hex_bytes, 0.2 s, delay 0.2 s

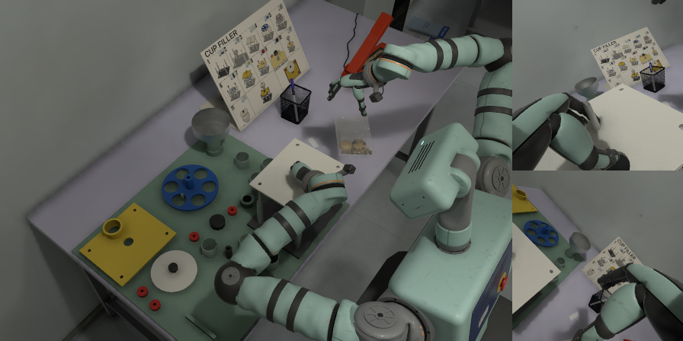R 224 897 945, 0 100 0, -79 0 62, 81, tips 13 -10 103, 18 89 104, 3 90 105. L 120 1033 812, 20 88 42, 75 14 -64, 28, tips 12 -13 104, 12 -69 105, 5 -38 53. Base. Camera 1993, -1 78 63, 100 1 0

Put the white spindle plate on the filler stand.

8008008008008008000008008008008008008008008008007EB80383A800800800D6F800800800800800800800800800800800800
